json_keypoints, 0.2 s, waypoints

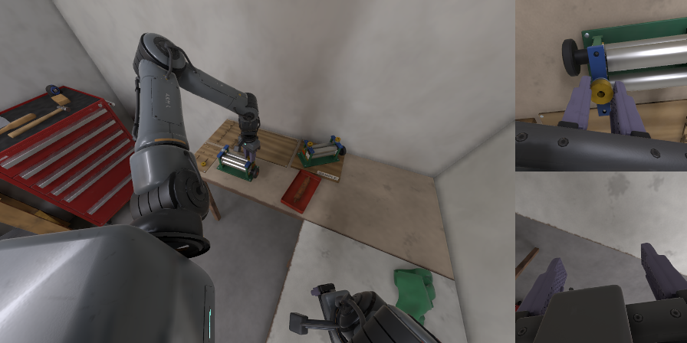R 319 24 243, 0 0 -100, 0 -100 0, 94. L 217 651 123, 0 0 -100, -64 77 0, 26. Base. Head 82 52. Camera 171 74 754, 9 61 -79, 99 -14 0
{"right": {"points": [319.3, 24.1, 362.8, 319.3, 81.0, 242.7, 319.4, -33.0, 242.8]}, "left": {"points": [216.7, 651.1, 243.1, 201.7, 669.0, 123.2, 231.4, 633.2, 123.1]}, "base": [0.0, 0.0, 0.000], "head": [1.426, 0.911]}

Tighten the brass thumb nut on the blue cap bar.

{"right": {"points": [319.4, 24.0, 362.9, 319.4, 81.0, 242.9, 319.5, -33.0, 243.0]}, "left": {"points": [216.7, 651.0, 243.2, 214.3, 660.8, 123.2, 218.8, 641.4, 123.2]}, "head": [1.424, 0.912]}
